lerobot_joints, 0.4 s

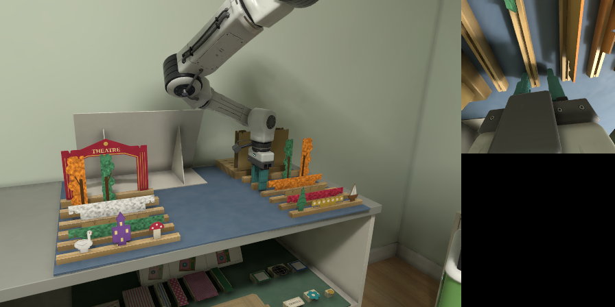R joints -9 58 117 92 -54 -68 18, 568 -275 29, 2 0 -100, -90 44 -1, 37. Torso joints 604. Base. Camera -15 637 427, 59 -76 -26, -78 -62 3
{"j1.pos": -9.2, "j2.pos": 58.4, "j3.pos": 117.2, "j4.pos": 92.2, "j5.pos": -53.6, "j6.pos": -68.3, "j7.pos": 18.0, "grip.pos": 39, "t1.pos": 604.1, "forward.pos": 0.0, "left.pos": 0.0, "turn_left.pos": 0.0}

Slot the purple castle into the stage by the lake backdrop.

{"j1.pos": -10.0, "j2.pos": 60.5, "j3.pos": 115.7, "j4.pos": 96.7, "j5.pos": -55.7, "j6.pos": -71.7, "j7.pos": 16.7, "grip.pos": 38, "t1.pos": 604.3, "forward.pos": 0.1, "left.pos": 0.0, "turn_left.pos": 0.0}
